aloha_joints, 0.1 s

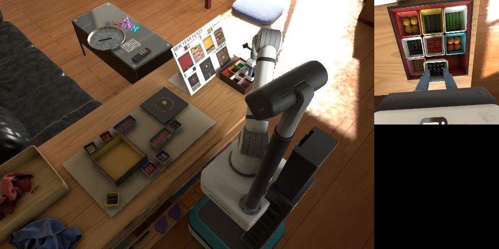R joints 55 48 86 0 46 -55, 415 -505 92, 0 -1 -100, 0 -100 1, 34. Torso joints 494. Base. Camera -212 643 1308, 42 -41 -81, -70 -71 0
[0.958, 0.836, 1.500, -0.003, 0.796, -0.960, 0.31, 0.494, 0.000, 0.000, 0.000]

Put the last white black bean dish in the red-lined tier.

[0.956, 0.873, 1.500, -0.003, 0.759, -0.958, 0.34, 0.494, 0.000, 0.000, 0.000]
